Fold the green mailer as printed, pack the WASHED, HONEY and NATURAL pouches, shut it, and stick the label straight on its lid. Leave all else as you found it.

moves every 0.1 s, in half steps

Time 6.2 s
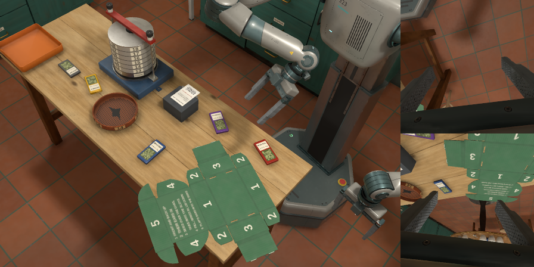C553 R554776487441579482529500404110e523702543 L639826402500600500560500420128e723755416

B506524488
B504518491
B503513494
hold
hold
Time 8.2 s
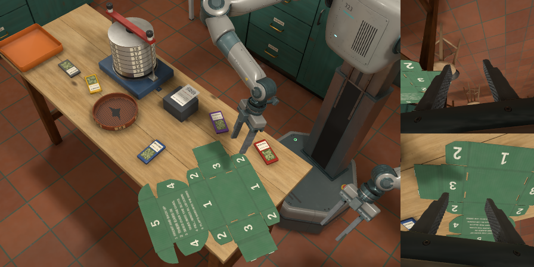C553 R543811474476595482534491406070e518719556 L621829396449578464558500419060e738759416

R446642464500486455490 L348498532
R446640464500486455500 L347498534
R457614470498490463500 L349496535
R475568482 L349496535e344570519
R492526492496498491500 L352500539505504495500
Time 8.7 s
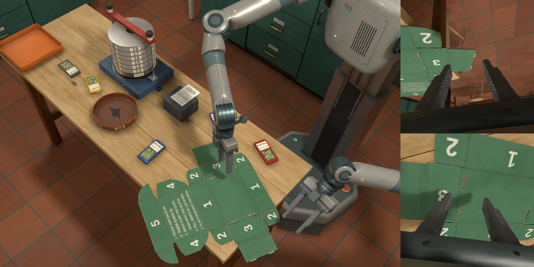C553 R532838467508598482538480410060e521738557 L585829403448577463559500419060e707782421

L359510547516508485500
L373522558530516468500
R502502502 L389532568545526453500
L409532572553530446500
L426526568552530450500
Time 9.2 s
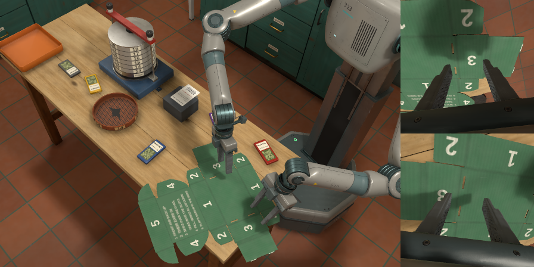C553 R532838467508598480538479410060e521738558 L559835415470595493547508412060e667782421

L439520563549528455500
L447518554543524460500
L465512539530516474500
L483506523515508487500
hold
